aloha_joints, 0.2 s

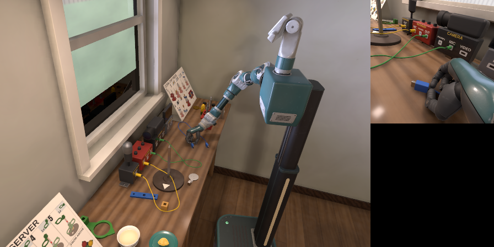R joints 27 62 -83 80 -144 -26 -131, 432 -233 5, 13 54 -83, 90 28 33, 0, tips 18 36 106, 19 53 108, 7 44 70, -10 40 62, -21 39 56. Torso joints 843. Base. Camera 409 1136 1006, 4 -85 -52, -99 -8 6
[0.477, 1.080, -1.457, 1.394, -2.518, -0.453, -2.290, 0.00, 0.018, 0.036, 0.106, 0.019, 0.053, 0.108, 0.007, 0.044, 0.070, -0.010, 0.040, 0.062, -0.021, 0.039, 0.056, 0.843, 0.000, 0.000, 0.000]

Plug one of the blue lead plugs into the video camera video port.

[0.481, 1.103, -1.451, 1.430, -2.514, -0.437, -2.291, 0.00, 0.018, 0.038, 0.105, 0.020, 0.050, 0.106, 0.006, 0.044, 0.069, -0.010, 0.041, 0.061, -0.021, 0.040, 0.055, 0.843, 0.000, 0.000, 0.000]
